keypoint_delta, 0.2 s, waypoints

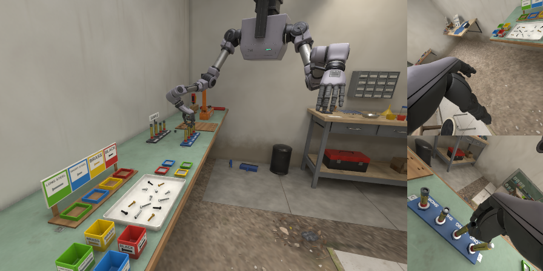R -98 342 1321, 1 100 0, 100 -1 -2, 11, tips 15 34 124, 22 62 125, 5 58 124, -11 40 64, -27 38 58. L 459 111 740, 0 100 0, 53 0 85, 96, tips 15 12 123, 26 -105 124, 5 -106 125, -16 -106 122, -40 -102 103. Base. Camera 464, 1 31 95, 100 -2 0

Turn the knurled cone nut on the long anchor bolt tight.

R500500499511500501489500499t502513496i499491497m500495497r500500497l500500498 L500500500t500500500
